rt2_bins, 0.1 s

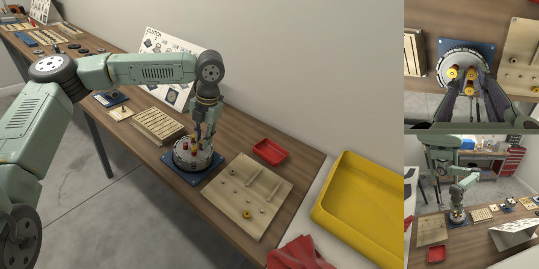R 716 97 103, 0 0 -100, 26 -97 0, 25. Base. Camera 378 -246 547, 52 54 -66, 76 -64 8

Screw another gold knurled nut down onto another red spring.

0 128 128 128 128 128 174 201 128 128 128
